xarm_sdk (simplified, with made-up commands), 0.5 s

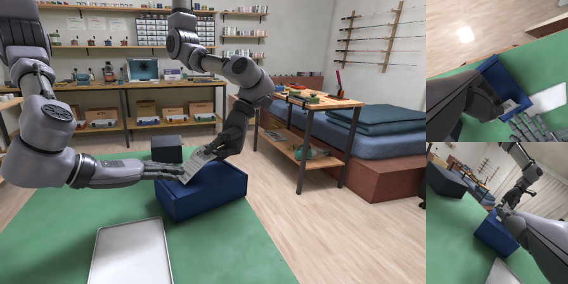R 352 -106 47, 5 36 -93, 7 93 36, 27, tips 56 104 74, 30 141 100, 5 150 106, -20 145 98, -44 122 85. L 375 67 116, -10 -96 -27, -2 -27 96, 0, tips 15 -39 124, 21 -49 125, 5 -51 125, -11 -47 122, -28 -48 109. Base. Camera 800 -262 358, -73 58 -36, 62 78 0
right.set_servo_cartesian([351.8, -106.3, 47.1, 158.8, 1.3, 175.0])
right.set_gripper_position(236)
right.move_thumb(55.8, 103.7, 74.4)
right.move_index(29.9, 140.6, 100.5)
right.move_middle(5.0, 150.1, 106.3)
right.move_ring(-20.1, 144.8, 97.6)
right.move_little(-44.2, 121.8, 85.3)
left.set_servo_cartesian([375.4, 67.2, 115.5, 105.8, 0.3, -6.0])
left.set_gripper_position(0)
left.move_thumb(15.0, -38.6, 124.4)
left.move_index(20.5, -48.8, 125.0)
left.move_middle(5.0, -50.5, 125.1)
left.move_ring(-10.7, -46.8, 121.5)
left.move_little(-28.2, -47.9, 109.5)
base.move(0.0, 0.0, 0.0)

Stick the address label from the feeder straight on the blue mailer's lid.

right.set_servo_cartesian([353.3, -85.9, 22.1, 158.8, 1.4, 175.0])
right.set_gripper_position(237)
right.move_thumb(55.9, 103.7, 74.4)
right.move_index(30.0, 143.3, 96.7)
right.move_middle(5.0, 153.2, 102.2)
right.move_ring(-20.3, 144.5, 97.8)
right.move_little(-44.5, 121.9, 85.2)
left.set_servo_cartesian([375.0, 67.0, 107.4, 107.0, 0.5, -5.5])
left.move_thumb(17.6, -50.7, 120.4)
left.move_index(20.5, -43.8, 123.1)
left.move_middle(5.0, -47.1, 123.4)
left.move_ring(-10.4, -46.8, 121.5)
left.move_little(-28.3, -47.9, 109.5)
base.move(0.1, 0.1, 0.0)
